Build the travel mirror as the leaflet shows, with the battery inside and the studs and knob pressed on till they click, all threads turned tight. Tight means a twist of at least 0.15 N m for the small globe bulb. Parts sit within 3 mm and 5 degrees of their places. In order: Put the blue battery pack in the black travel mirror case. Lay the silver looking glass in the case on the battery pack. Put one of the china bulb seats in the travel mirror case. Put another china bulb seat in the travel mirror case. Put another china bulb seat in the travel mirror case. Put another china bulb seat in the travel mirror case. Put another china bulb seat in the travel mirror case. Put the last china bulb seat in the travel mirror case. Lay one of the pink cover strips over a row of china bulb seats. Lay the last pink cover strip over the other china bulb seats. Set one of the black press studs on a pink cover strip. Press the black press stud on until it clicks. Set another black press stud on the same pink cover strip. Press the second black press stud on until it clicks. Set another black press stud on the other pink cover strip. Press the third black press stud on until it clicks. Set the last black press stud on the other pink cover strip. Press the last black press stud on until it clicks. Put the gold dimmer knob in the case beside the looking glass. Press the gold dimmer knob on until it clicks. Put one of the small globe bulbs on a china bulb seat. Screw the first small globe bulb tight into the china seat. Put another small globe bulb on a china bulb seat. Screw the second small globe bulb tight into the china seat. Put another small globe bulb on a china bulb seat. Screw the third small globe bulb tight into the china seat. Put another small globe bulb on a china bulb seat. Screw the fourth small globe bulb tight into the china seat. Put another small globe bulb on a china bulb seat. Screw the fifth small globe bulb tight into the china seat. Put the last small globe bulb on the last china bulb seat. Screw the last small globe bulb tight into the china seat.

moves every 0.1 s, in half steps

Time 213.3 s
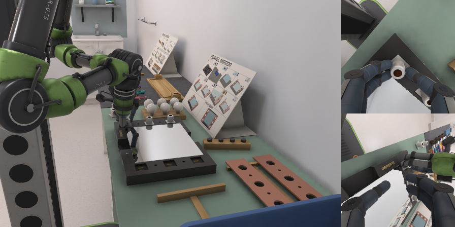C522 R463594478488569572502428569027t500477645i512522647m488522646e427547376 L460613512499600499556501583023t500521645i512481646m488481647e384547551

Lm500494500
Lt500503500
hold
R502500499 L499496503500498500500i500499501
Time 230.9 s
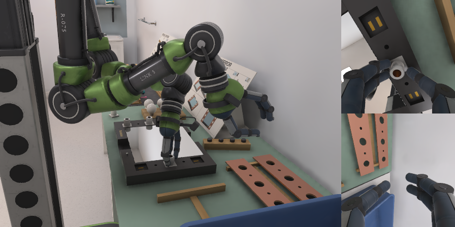C522 R554566402580557516551420530027t500477645i512522647m488522646e444559418 L503613441503600503472503404030t500525645i512477647m488477647e438557509

Lt500501500i500498500m500498500
hold
L497484506499498498500
L494462514499496498500
L492444540500488500500
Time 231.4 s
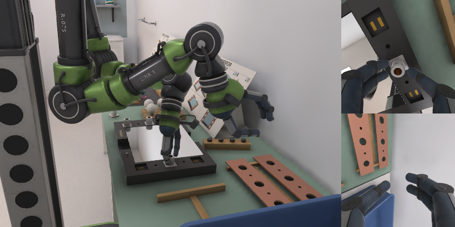C522 R554566402580557516551420530027t500477645i512522647m488522646e444559418 L503611442503600502473503404033t500525645i512475647m488475647e437557510

L489438574500478500500
L489448609500468500500
L493466637498460501500
L497480653498454501500
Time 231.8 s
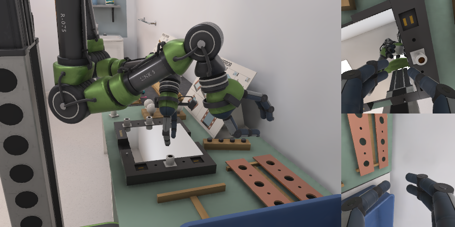C522 R554566402580557516551420530027t500477645i512522647m488522646e444559418 L502602457503600502489502401033t500526645i512475647m488475647e429559517

L498490661500448500500
L497496662500444500500
L497498662500440500500
L492500662500438500500
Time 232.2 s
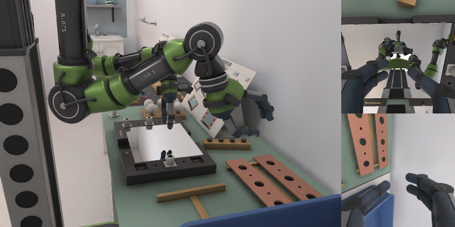C522 R554566403580557516551420530027t500477645i512522647m488522646e444559418 L502600485502600501521501402033t500526645i512475647m488475647e415559524

L485500661500436500500
L476502661500436500500
L469502661502434499500
L461502658502434499500
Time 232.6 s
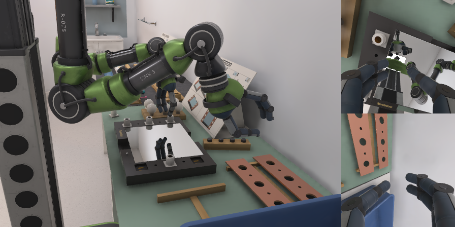C522 R554566403580557516551420530027t500477645i512522647m488522646e444559418 L499600512501600500555500417033t500526645i512475647m488475647e403558521

L455500656503436501500
L450500655501436502500
L447500654501438502500
L442504652500440500500
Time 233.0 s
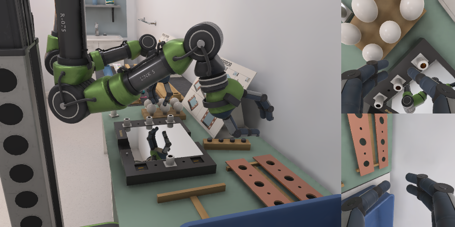C522 R554566403580557516551420530027t500477645i512522647m488522646e444559418 L491600538500600500582499443033t500526645i512475647m488475647e399556512

L442504652502444499500
L444504647503450501500
L448506638501456502500
L458512622501464502500
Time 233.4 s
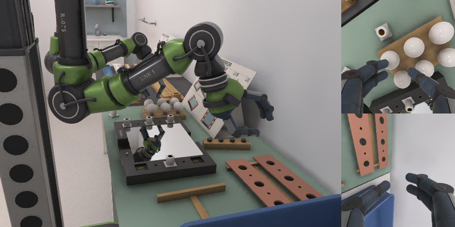C522 R554566403580557516551420530027t500477645i512522647m488522646e444559418 L482601563501600499595499470033t500526645i512475647m488475647e406557506

L467520605501472502500
L478530579503480501500
L487538552503488501500
L492534527
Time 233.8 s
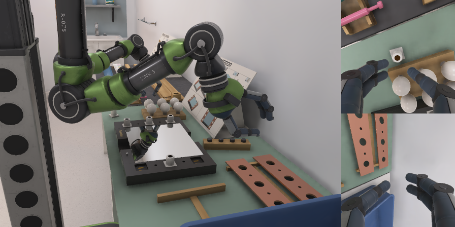C522 R554566403580557516551420530027t500477645i512522647m488522646e444559418 L477606578501600499599499483033t500526645i512475647m488475647e412558509

L495522512
L497508504
hold
hold
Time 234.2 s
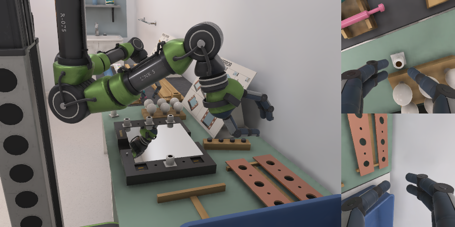C522 R554566403580557516551420530027t500477645i512522647m488522646e444559418 L477608579501600500599499484033t500526645i512475647m488475647e413558510

L501516497500498500500
L503532494
L503546494
L503546494501500502500
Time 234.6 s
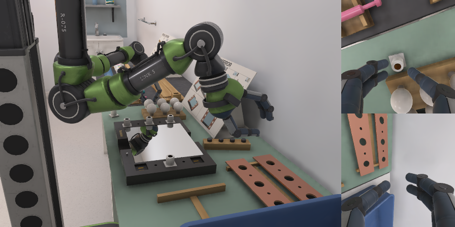C522 R554566403580557516551420530027t500477645i512522647m488522646e444559418 L478614579500600500599500485033t500526645i512475647m488475647e412558510

L501540497
L499532498
L499520498
hold
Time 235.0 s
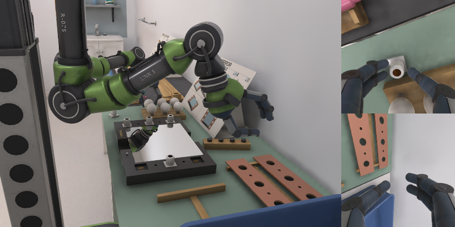C522 R554566403580557516551420530027t500477645i512522647m488522646e444559418 L478619578499600500599501485033t500526645i512475647m488475647e412558510

hold
hold
Lt500496500i500505500m500504500
Lt500495500i500506500m500505500
Lt500495500i500506500m500505500
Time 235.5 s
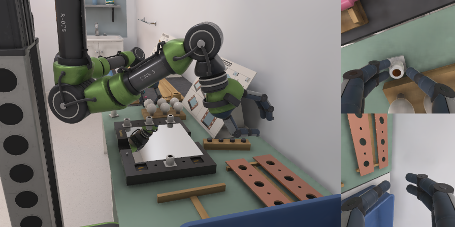C522 R554566403580557516551420530027t500477645i512522647m488522646e444559418 L478619578499600500599501485026t500522645i512479647m488478647e412558510

Lt500495500i500506500m500505500
Lt500495500i500506500m500505500
Lt500495500i500506500m500505500
Lt500501500i500501499m500505500
Lt500498500i500503499m500501500
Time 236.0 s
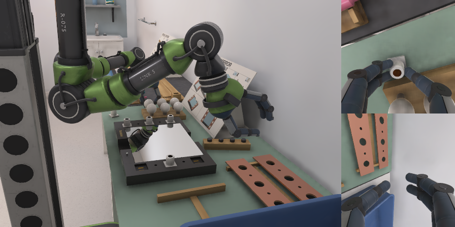C522 R554566403580557516551420530027t500477645i512522647m488522646e444559418 L478619578499600500599501485019t500520646i512483647m488484647e412558510

Lt500493497i500507497m500504498
Lt500486495i500511497m500507497
L497494499i500510497
L500472496500502500500t500489496
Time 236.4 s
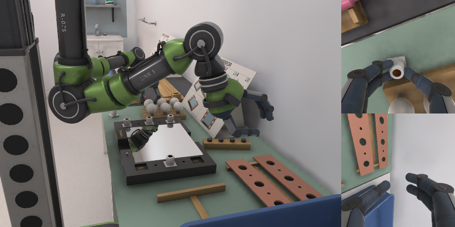C522 R554566403580557516551420530027t500477645i512522647m488522646e444559418 L478619578499600500599501485016t500517645i512483647m488484646e412558510

L502442490500506500500m500508497
L506410477500514500500
L511390460500520500500
L520384435500528500500t500489496i500511496
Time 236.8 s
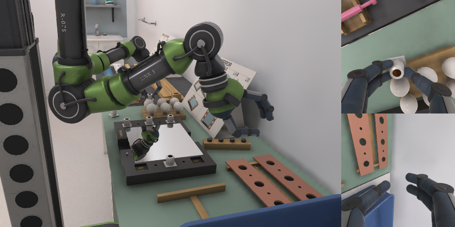C522 R554566403580557516551420530027t500477645i512522647m488522646e444559418 L479604574500600501597501477016t500517645i512483647m488484646e411558509

L529390413500534500500t500488495i500512495m500509496
L539422385497540499500t500486494i500513495m500510496
L547456365497542499500t500485494i500514495m500511496
L551484351498546501500
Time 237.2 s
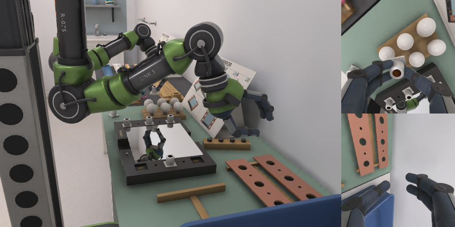C522 R554566403580557516551420530027t500477645i512522647m488522646e444559418 L487592554500600501589501455016t500517645i512484647m488484646e406557510

L551494347500548500500
L550498345497550499500
L552500344497550499500
L553502346497550499500
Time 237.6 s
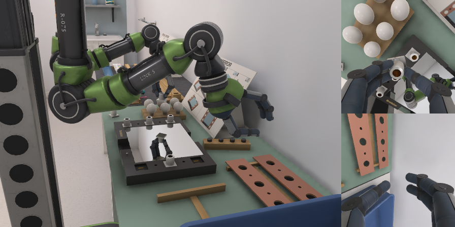C522 R554566403580557516551420530027t500477645i512522647m488522646e444559418 L496591529499600502573502432016t500517645i512484647m488484646e403557516

L554502345497552499500
L554500345497552499500
L553500343497552499500
L553500343497552499500
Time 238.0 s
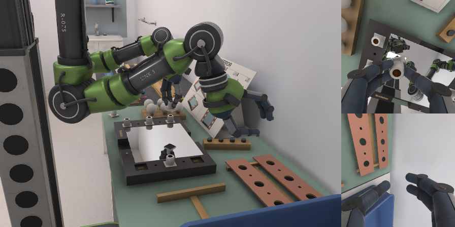C522 R554566403580557516551420530027t500477645i512522647m488522646e444559418 L504591506500600502552502415016t500517645i512484647m488484646e412559522

L553500343497550499500
L552498344497548499500
L552498344497546499500
L553502346497546499500
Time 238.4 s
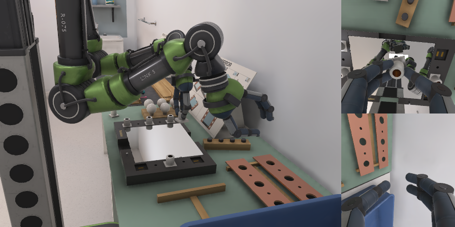C522 R554566403580557516551420530027t500477645i512522647m488522646e444559418 L514591476500600502523502403016t500517645i512484647m488484646e429559520

L552508349497542499500
L546526363497538499500
L540546382498532501500
L531564412497526499500
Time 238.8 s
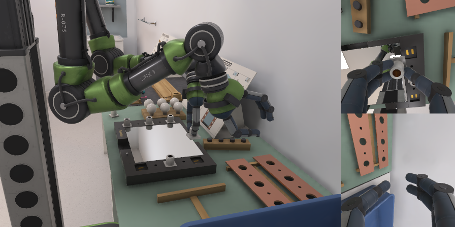C522 R554566402580557516551420530027t500477645i512522647m488522646e444559418 L522596454500600502501502400016t500517645i512484647m488484646e445555510

L521570437497520499500
L512568462497512499500
L508556480
L503538492
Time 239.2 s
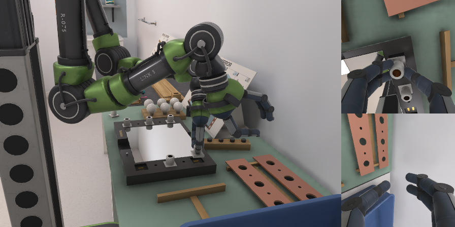C522 R554566402580557516551420530027t500477645i512522647m488522646e444559418 L525607447500600501494501400016t500517645i512484647m488484646e450553506

L499518498499502498500
hold
hold
L498498501
hold
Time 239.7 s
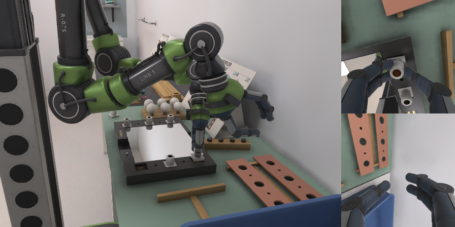C522 R554566402580557516551420530027t500477645i512522647m488522646e444559418 L525609447500600501493501400016t500517645i512484647m488484646e450553506

L498498501502496499500
L497500499504492495500
L496504500506490495500
L496506502
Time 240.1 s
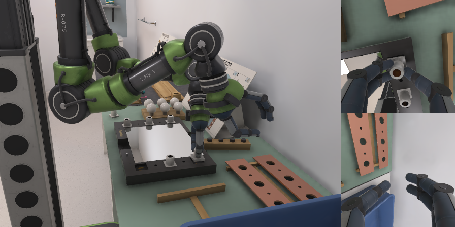C522 R554566402580557516551420530027t500477645i512522647m488522646e444559418 L525609447502600503497503400016t500517645i512484647m488484646e449553506

L496508502
L498510501
L498510501
L498510501
